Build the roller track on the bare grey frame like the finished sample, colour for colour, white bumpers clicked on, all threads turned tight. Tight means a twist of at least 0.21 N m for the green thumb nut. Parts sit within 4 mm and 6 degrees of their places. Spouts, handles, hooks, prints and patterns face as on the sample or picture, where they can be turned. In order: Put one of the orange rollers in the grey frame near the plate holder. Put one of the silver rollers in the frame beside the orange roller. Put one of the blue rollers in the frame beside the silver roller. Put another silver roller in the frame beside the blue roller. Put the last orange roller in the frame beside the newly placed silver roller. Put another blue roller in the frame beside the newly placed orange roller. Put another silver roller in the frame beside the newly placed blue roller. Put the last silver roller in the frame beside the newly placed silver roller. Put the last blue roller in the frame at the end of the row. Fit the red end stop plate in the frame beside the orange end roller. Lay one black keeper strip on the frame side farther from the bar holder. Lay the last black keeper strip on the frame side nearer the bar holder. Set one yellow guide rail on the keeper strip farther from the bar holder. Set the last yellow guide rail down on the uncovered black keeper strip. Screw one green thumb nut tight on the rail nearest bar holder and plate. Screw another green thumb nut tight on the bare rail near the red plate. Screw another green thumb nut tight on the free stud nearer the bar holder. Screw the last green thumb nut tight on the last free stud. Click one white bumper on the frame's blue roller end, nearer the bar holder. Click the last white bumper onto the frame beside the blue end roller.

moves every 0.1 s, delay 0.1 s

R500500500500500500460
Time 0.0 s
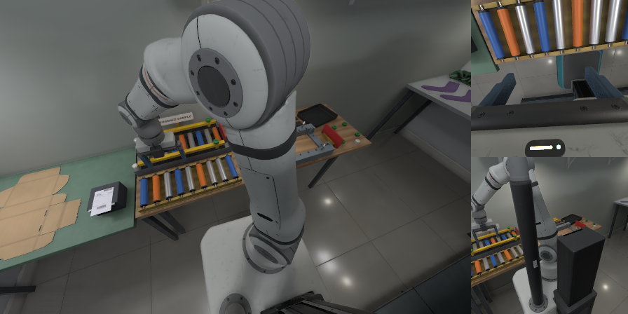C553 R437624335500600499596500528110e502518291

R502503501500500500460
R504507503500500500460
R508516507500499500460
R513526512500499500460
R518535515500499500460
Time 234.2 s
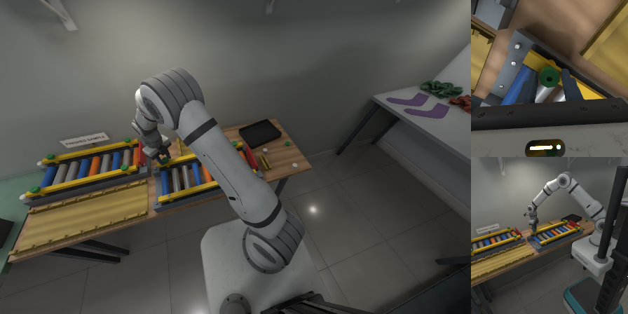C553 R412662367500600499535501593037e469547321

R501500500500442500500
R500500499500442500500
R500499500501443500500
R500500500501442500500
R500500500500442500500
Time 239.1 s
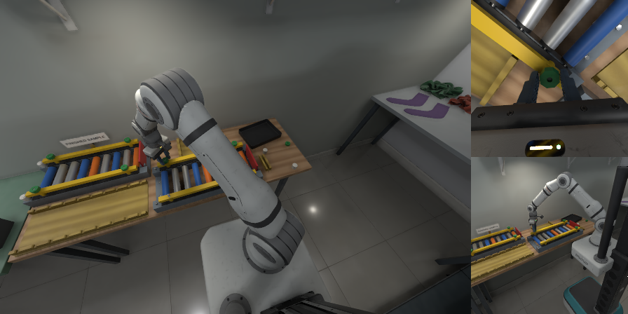C553 R412663367500600499455500411037e468547321

R499500499500497500500
R499500499500477500500
R500500500500456500500
R500499500500445500500
R500499500500443500500
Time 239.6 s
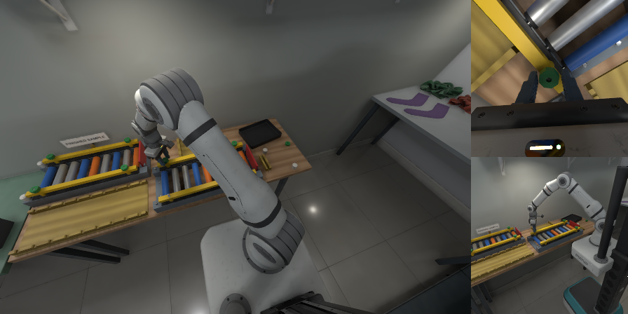C553 R412663366500600499495499400037e468547321

R500499500500442500500
R500500500500442500500
R500500500500442500500
R500500500500442500500
R500500500500443500500
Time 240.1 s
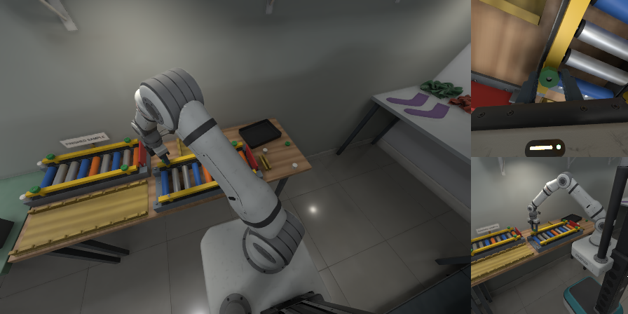C553 R412663366500600500584500446037e468547321

R501500500500443500500
R501500500500442500500
R500500500500442500500
R500500500500442500500
R500500500500443500500
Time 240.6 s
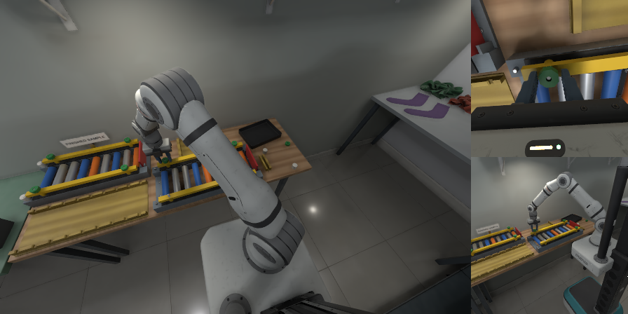C553 R412663367500600499589500546037e468547321

R500499500500443500500
R500499500500442500500
R500500500500442500500
R500500500501442500500
R500500500501443500500
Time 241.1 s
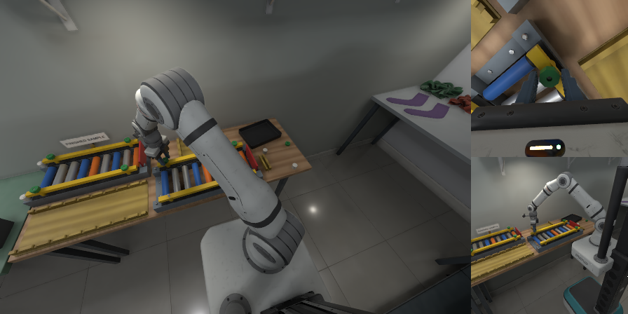C553 R412663367500600499505501600037e468547321

R500499499500443500500
R500500499500442500500
R500500500500442500500
R500500500500442500500
R500500500500443500500
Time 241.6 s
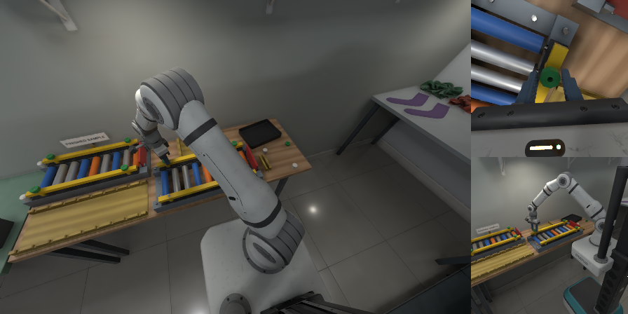C553 R412663366500600499422500563037e468547321

R500500500501443500500
R500499500501446500485
R500499500500462500500
R500500500500481500500
R500500500500493500500
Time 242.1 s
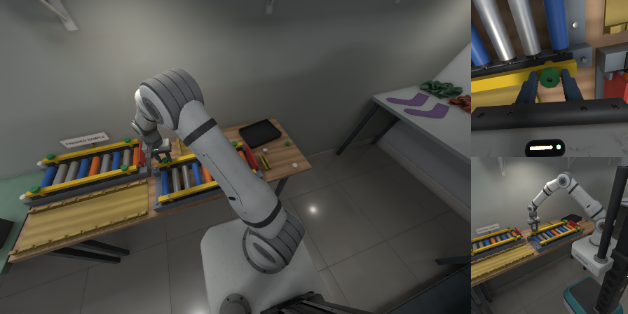C553 R412663367500600499404500472030e468547321

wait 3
R501500500500500500490
hold
hold
R501500500500524500500
R501500500500547500500
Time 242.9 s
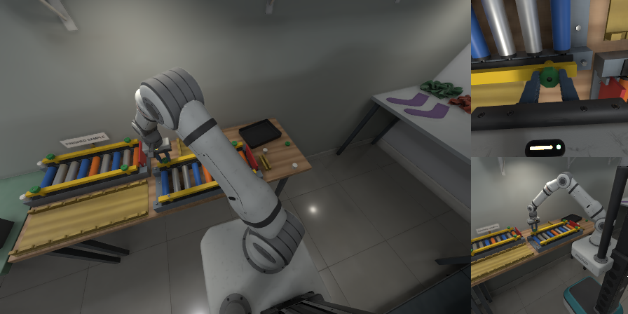C553 R412663367500600499402500480029e469547321

R501500500500557500500
R501500500500558500500
R501500500500558500500
R501500500500558500500
R501500500500558500500
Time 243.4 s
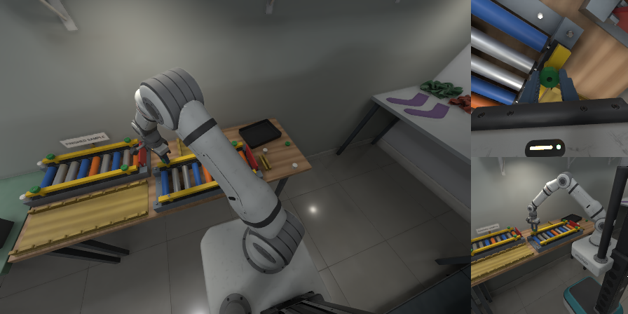C553 R412663367500600500433500574029e468547321

R501500500500558500500
R501500500500558500500
R501500500500559500500
R501500499500559500500
R501500499500558501500
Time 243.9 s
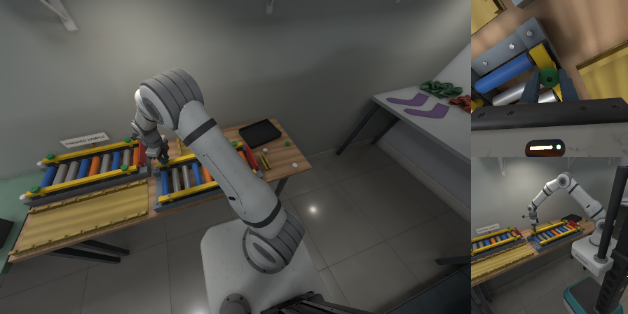C553 R412663367500600500531500595029e468547321

R501500499500558501500
R501500499500558500500
R501500499500558500500
R501500499500558500500
R501500499500559500500
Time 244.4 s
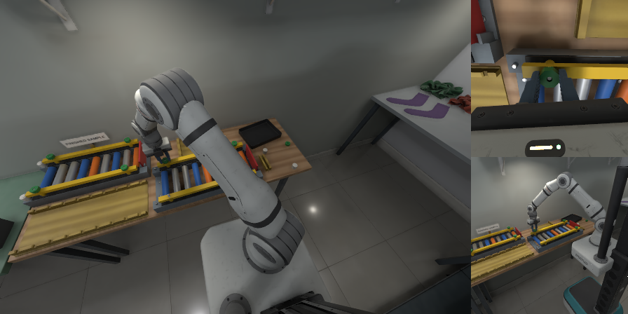C553 R412663367500600499598500522029e468547321

R501500499500559500500
R501500499500558500500
R501500499500558500500
R501500499500558500500
R501500499500558500500
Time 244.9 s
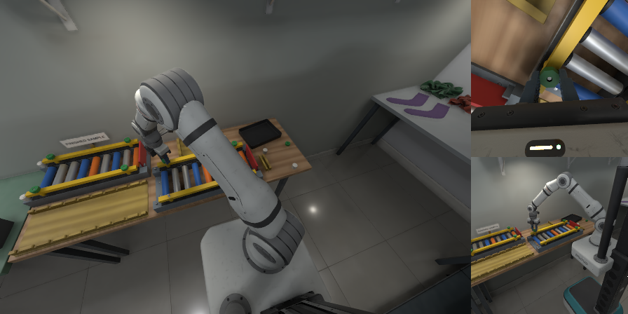C553 R412663367500600499575499434029e468547321

R501500499500559500500
R500500499500559500500
R500500499500558500500
R500500499500554500500
R500500499500538500500
